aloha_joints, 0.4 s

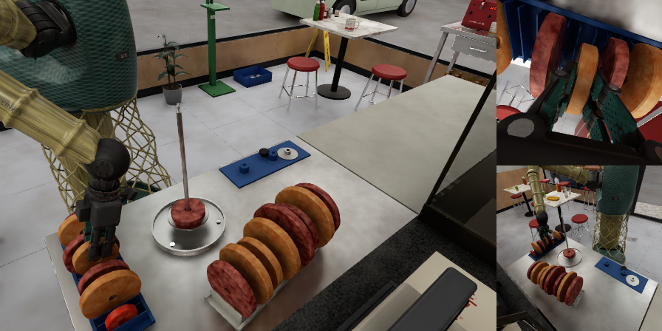R joints 141 55 7 110 -85 -63 -27, 599 -576 129, -12 -28 -95, 88 -47 2, 20. Torso joints 685. Camera 1090 -871 744, -31 73 -60, 90 42 5
[2.462, 0.968, 0.118, 1.917, -1.479, -1.096, -0.478, 0.18, 0.685]

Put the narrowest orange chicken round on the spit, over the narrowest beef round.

[2.649, 0.912, 0.087, 2.032, -1.592, -1.127, -0.218, 0.12, 0.686]
